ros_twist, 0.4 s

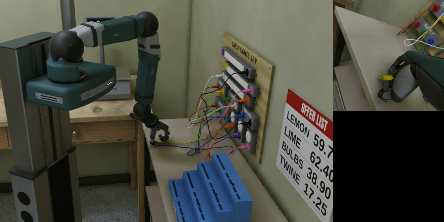R 225 400 0, -2 0 -100, 44 90 -1, 16, tips 17 25 107, 17 68 108, 7 43 74. Base. Camera 879 -1002 854, -37 83 -41, 91 41 2

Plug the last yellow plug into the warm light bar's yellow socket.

twist: {linear: {x: 0.000, y: 0.001, z: -0.003}, angular: {x: 0.00, y: 0.00, z: 0.00}}
gripper: {position: 0.014}
thumb: {thumb_x: 0.002, thumb_y: 0.005, thumb_z: 0.001}
index: {index_x: 0.000, index_y: -0.006, index_z: 0.000}
middle: {middle_x: 0.000, middle_y: 0.000, middle_z: 0.000}
cmd_vel: {linear: {x: 0.000, y: 0.000}, angular: {z: 0.000}}
